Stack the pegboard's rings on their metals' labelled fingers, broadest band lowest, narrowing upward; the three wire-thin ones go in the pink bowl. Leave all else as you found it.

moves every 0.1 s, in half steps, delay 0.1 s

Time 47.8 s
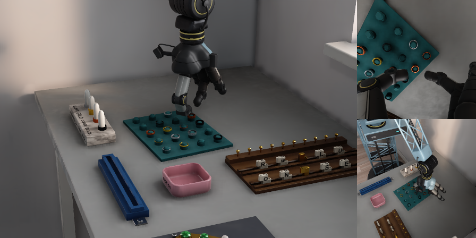C524 R511646596502600503546497589036t500469658i530625657m500528660r470621660e452486551

Rr500503497
hold
hold
R498510500t500504500m500496500r500504496
R498520498t500505500m500495500
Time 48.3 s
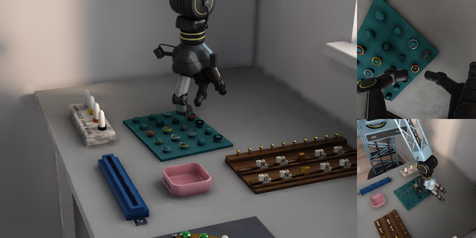C524 R512646596502600503546496589036t500469658i530625657m500528660r470620661e452486551

R498520498t500505500m500495500
R500514500t500504500m500495500
Rm500495500
Rt500503500m500495500
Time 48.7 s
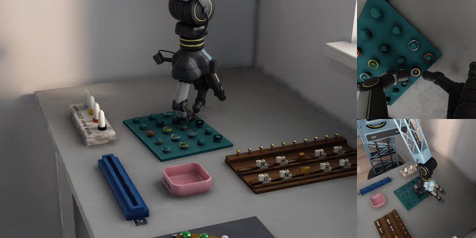C524 R511650596502600503546497589025t500474658i530625657m500523660r470620661e454488552

Rt500503500m500495500
Rt500504500m500495500
Rt500504500m500495500
Rt500504500m500495500
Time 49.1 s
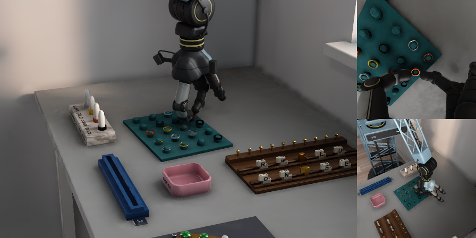C524 R511650596502600503546497589016t500477658i530625657m500517660r470620661e454488552

Rt500504499m500495500
Rt500500499m500498499
Ri500497503r500503497
R500498500i500495504r500502498
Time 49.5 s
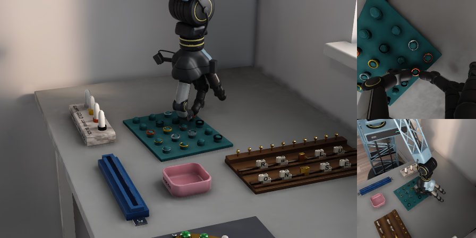C524 R511650596502600503546496589013t500478659i530625657m500515661r470620661e454488552

Rt500501499i500495504r500502498
R498492500i500498502m500499499
R496472499i500498501r500503497
R489452496
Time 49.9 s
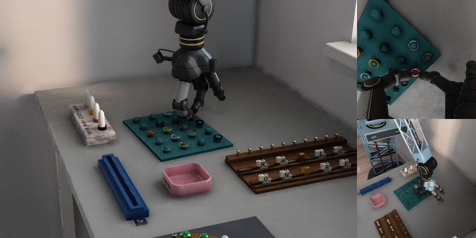C524 R511649596502600503546497589013t500478658i530621661m500515660r470617663e454488552

R465452491
R442462487
R428476486t500502499m500498499r500505496
R421486483i500500501
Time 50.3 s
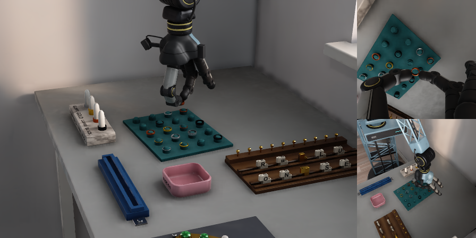C524 R502639594502600503546496589013t500478658i530618662m500515660r470616665e446479549

R421490481
R419490482
R419490484i500499500
R421490483i500502498
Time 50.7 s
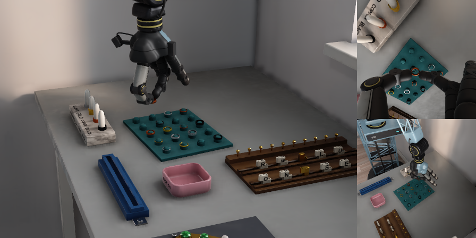C524 R485637590502600503546496589013t500478658i530618663m500515660r470620662e436471549

R421490481i500502498
R421492481i500500499
R419492482
R421490483
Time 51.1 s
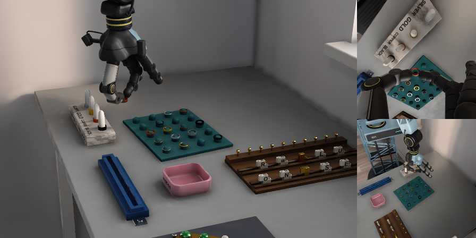C524 R467635586502600503546496589013t500478658i530618662m500515660r470620661e426464549

R434490485
R449494488
R472498493
R489500498
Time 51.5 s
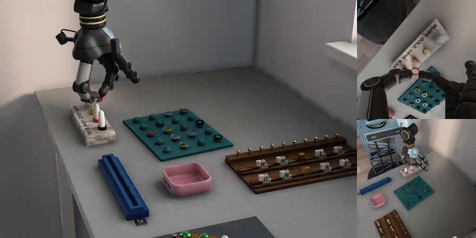C524 R454633584502600503546496589013t500478658i530618662m500515660r470620661e417459548

R498500500
hold
hold
hold
hold
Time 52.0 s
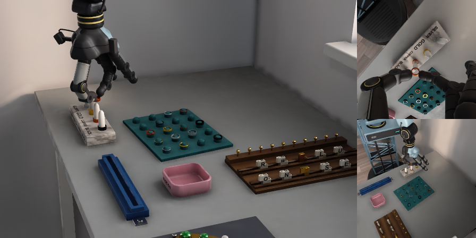C524 R453633584502600503546496589013t500478658i530618662m500515660r470620661e417459548

R500508500
R500516500
R502526502
R500534502
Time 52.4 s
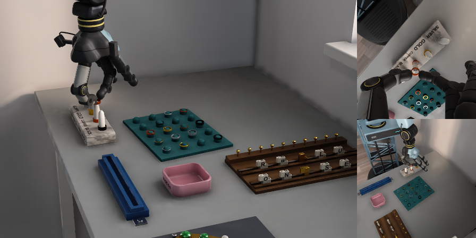C524 R453635584502600503546497589013t500478658i530618662m500515660r470620661e418459549

R500540500
R500538500
R500528500
R500518500
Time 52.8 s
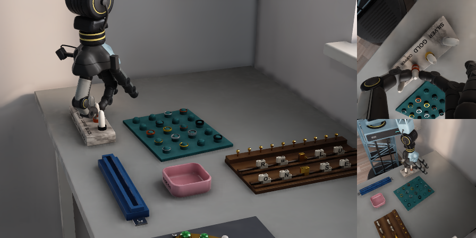C524 R454644584501600503546497589013t500478658i530618662m500515660r470620661e425464555

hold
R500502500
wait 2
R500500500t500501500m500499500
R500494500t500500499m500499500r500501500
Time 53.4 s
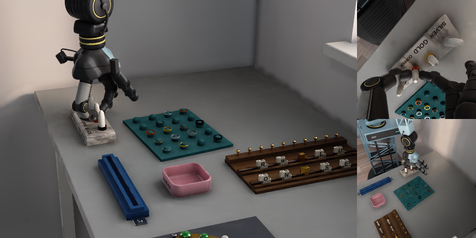C524 R454645584502600503546497589013t500478658i530618662m500515660r470620661e426466556

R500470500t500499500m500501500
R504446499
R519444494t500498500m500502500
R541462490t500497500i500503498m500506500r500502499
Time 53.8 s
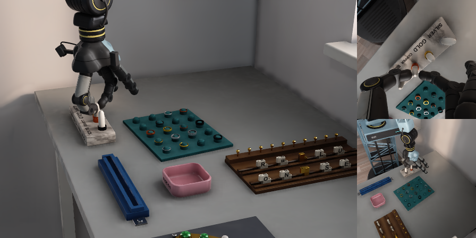C524 R454639584502600503546496589014t500478658i530618662m500515660r470620661e422462552

R564490485t500494500i500504497m500509500r500503497
R580510482t500491500i500504497m500511500r500503497
R586520481t500493500i500504497m500509500r500502498
R586520481t500496500r500505496
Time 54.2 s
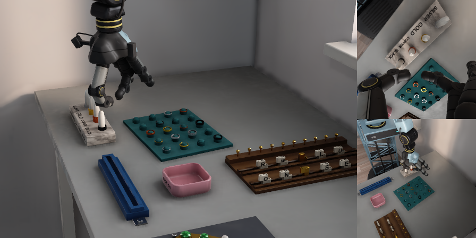C524 R466635581502600503546497589027t500473658i530621660m500523660r470620661e425463545

R584520481t500499500i500503498
R584520481
R586520481e550536476
R584518481
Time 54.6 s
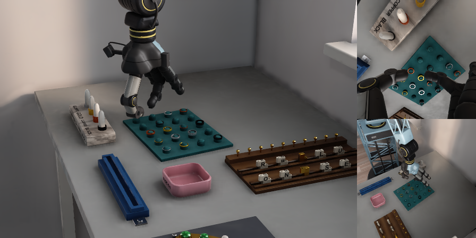C524 R485640577501600503546497589036t500469658i530625657m500528660r470624658e437470541

R584518481
R582518481
R572516481
R556512487
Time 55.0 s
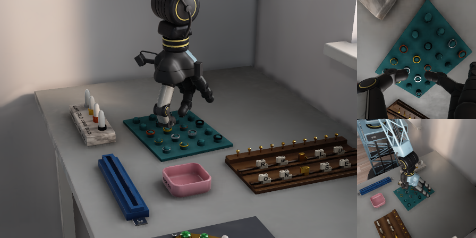C524 R503644573501600503546497589036t500469658i530625657m500528660r470625657e447479536

R531506494
R510502498
R502500500
hold
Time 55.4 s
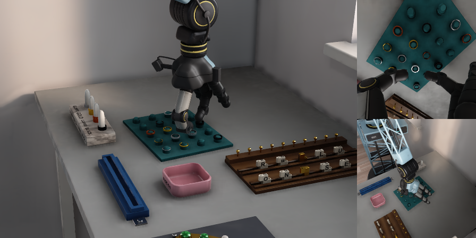C524 R511646571501600503546497589036t500469658i530625657m500528660r470625657e451483534

hold
hold
hold
R500510500t500505500m500496500
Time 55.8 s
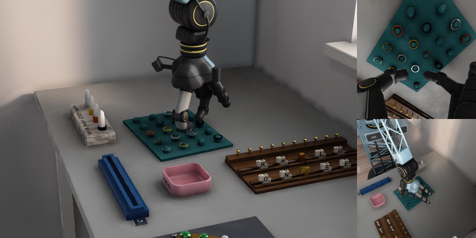C524 R511646571502600503546496589036t500469658i530625657m500528660r470625657e451483535

R498522500t500506500m500495500
R498522500t500506500m500495500
R500514500m500495500
R500506500m500495500
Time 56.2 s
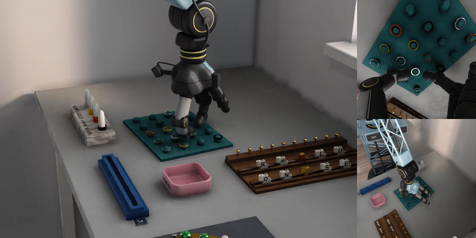C524 R511650571502600503546497589026t500474658i530625657m500524660r470625657e453485535

Rt500502500m500495500
Rt500503500m500495500
Rt500504500m500495500
Rt500504500m500495500
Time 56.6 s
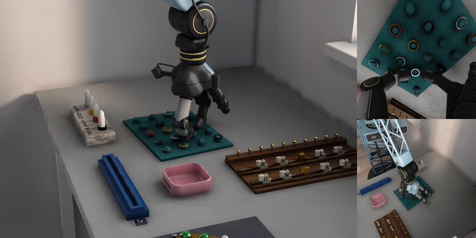C524 R511650571502600503546496589018t500476658i530625657m500518660r470625657e454485536

Rt500504500m500495500
Rt500504500m500495500
Rt500500499i500498502m500499499r500498501
R500500500i500496503r500497502
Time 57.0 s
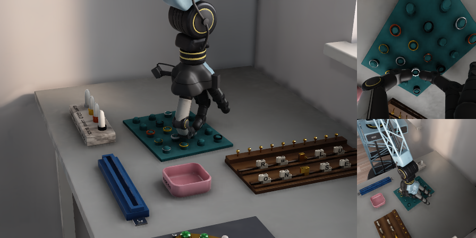C524 R511650571502600503546496589013t500479659i530625657m500515661r470625657e454485536

R500500500i500495504m500499498r500496504
R500498500t500502499m500497499r500496503
R500492500i500497502r500496503
R498472500i500498502m500498500
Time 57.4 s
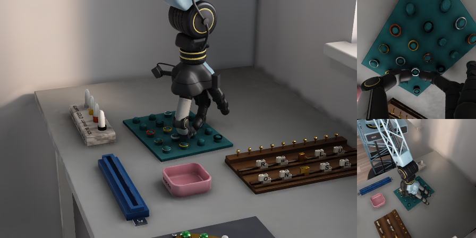C524 R511650571502600503546496589013t500478658i530620661m500515660r470620661e453485536

R491452504r500499501
R469452517
R449462529i500499501
R436476535
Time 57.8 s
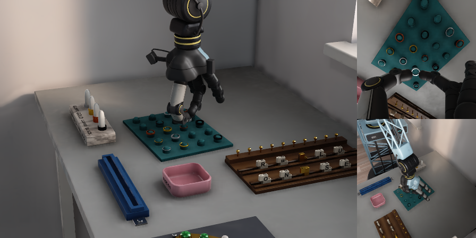C524 R507641573502600503546496589013t500479658i530619662m500515661r470618662e448479535

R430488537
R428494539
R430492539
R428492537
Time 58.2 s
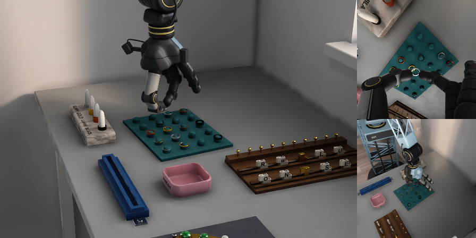C524 R492638581502600503546496589013t500479658i530618663m500515661r470618662e440472541

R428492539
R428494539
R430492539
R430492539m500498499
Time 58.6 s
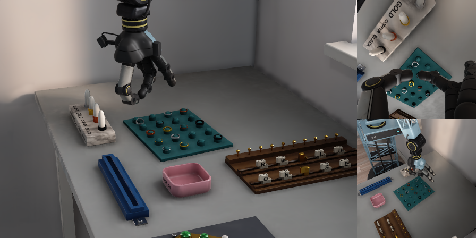C524 R476636590502600503546496589010t500480658i530618663m500513660r470618662e432467548

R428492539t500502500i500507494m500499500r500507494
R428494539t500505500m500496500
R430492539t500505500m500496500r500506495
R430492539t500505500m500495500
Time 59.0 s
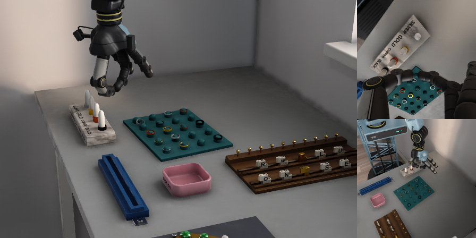C524 R461635598502600503546496589005t500482658i530623658m500511660r470623658e423464555

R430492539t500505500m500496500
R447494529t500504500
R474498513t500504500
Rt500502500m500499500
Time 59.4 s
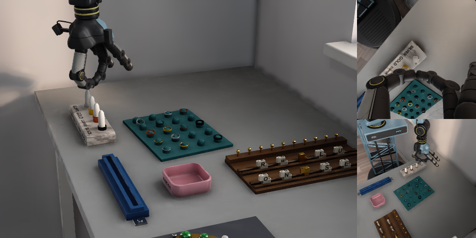C524 R448633605502600503546497589000t500487658i530625657m500508660r470625657e416461561

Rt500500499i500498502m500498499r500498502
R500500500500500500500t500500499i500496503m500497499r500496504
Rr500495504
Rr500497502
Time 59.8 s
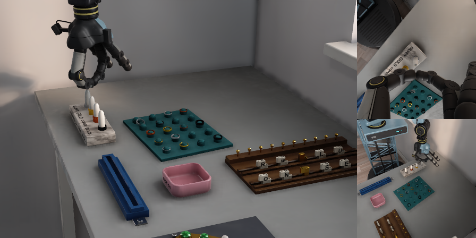C524 R448633606502600503546497589000t500487658i530622659m500507660r470623659e415461561

Ri500497502
Rr500498501
R504494497t500500499m500500499r500499501
R513480491500502500500t500494501i500502499m500508500r500501500
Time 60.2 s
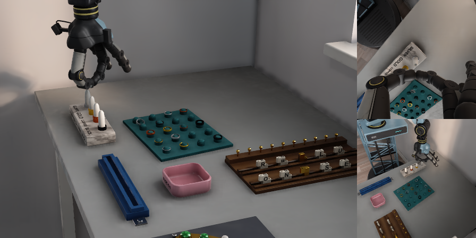C524 R448633605502600503546497589000t500487658i530619662m500507660r470619661e415461561

R533480481500508500500t500486501i500505496m500517500r500505497
R559502468500518500500t500483500i500506495m500520500r500505496
R577524458500528500500
R586532452500534500500i500502498
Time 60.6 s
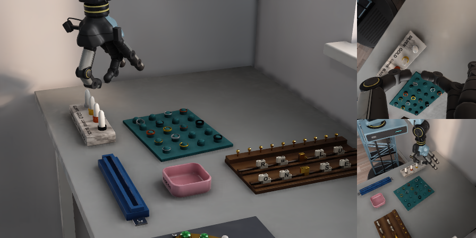C524 R457632600502600503554497584025t500474659i530623658m500523660r470623658e417460557

R586532452500534500500
R585536454500532500500
R570540461500526498500
R540544478502514498500
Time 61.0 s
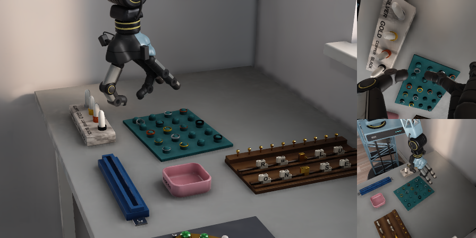C524 R476640590502600502573497568036t500469658i530624657m500528660r470625657e429467556

R516538491
R505522497500502498500
hold
hold
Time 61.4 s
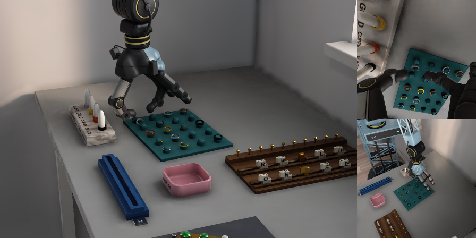C524 R480646588503600502576497564036t500469658i530624657m500528660r470625657e436473557

hold
hold
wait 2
R500512500t500506500m500497500
R500522500t500508500m500495500
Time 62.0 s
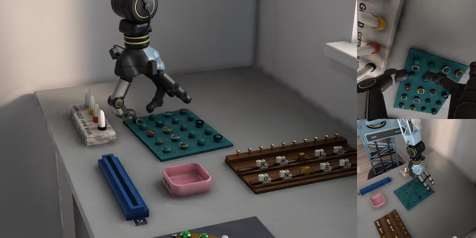C524 R479646588503600502576496564036t500469658i530624657m500528660r470625657e436473557

R500522500t500507500m500495500
R500516500t500504500m500495500
R500510500t500502500m500495500
R500508500m500495500
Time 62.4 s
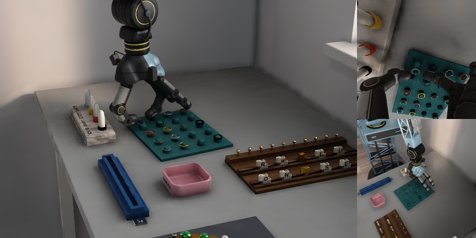C524 R479650588503600502576496565024t500476658i530624657m500523660r470625657e439475559

R500504500t500503500m500495500
Rt500503500m500495500
Rt500504500m500495500
Rt500504500m500495500
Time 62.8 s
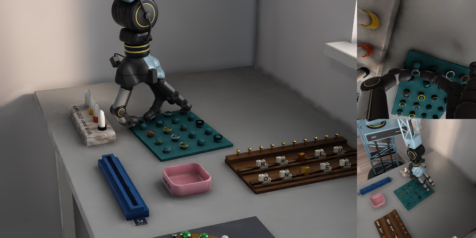C524 R480652588503600502576496565017t500477658i530624657m500518660r470625657e439476560

Rt500500499i500500501m500499499
Ri500497503r500498501
Rt500501499i500496504m500498499r500497502
Ri500495504r500497502
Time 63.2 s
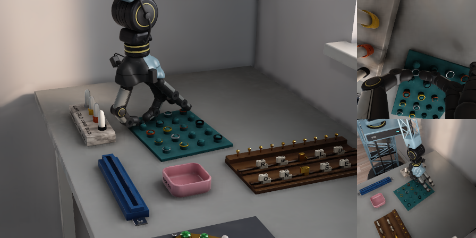C524 R479652588503600502576496565013t500479658i530624657m500515660r470624658e439476560

Ri500496503r500496503
R500498500t500502500i500503497r500503498
R500496500t500505500m500496500
R500492500t500505500i500505496
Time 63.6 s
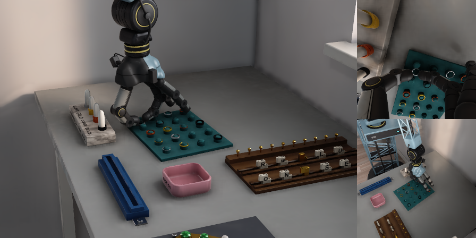C524 R480651588503600502576496565010t500480658i530620661m500514660r470621660e439476560

R500474500t500505500m500496500r500501499
R495456503t500505500m500495500
R491464504t500504500
Rt500504500
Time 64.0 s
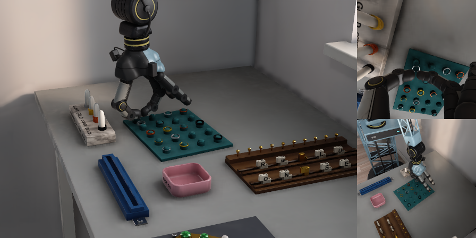C524 R479646588503600502576496564001t500485658i530625657m500509660r470624658e435472558

Rt500504500
Rt500501499i500499501m500498499r500501498
Ri500497503r500500499
Ri500496503m500497499r500499500
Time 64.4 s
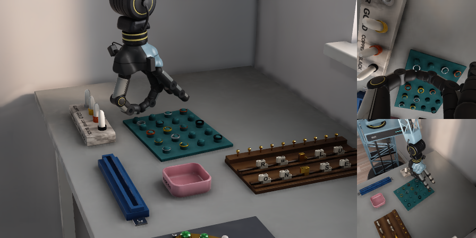C524 R478644589503600502576496565000t500488658i530625657m500508660r470622659e434471557

Rt500501499
hold
Ri500498502r500504496
Ri500498502
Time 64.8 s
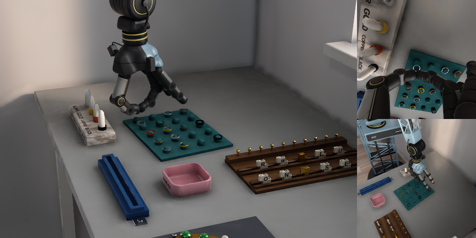C524 R478645589503600502576496565000t500487658i530620660m500507660r470616664e434471557

R502502500495504497500t500499499m500500499r500503498
R504504501490514492500t500493500i500501499m500509500e481502549
R505506503485520489500t500485500i500505496m500518500r500505496e473504567
R506504501486518491500t500483501i500506495m500520500r500506495
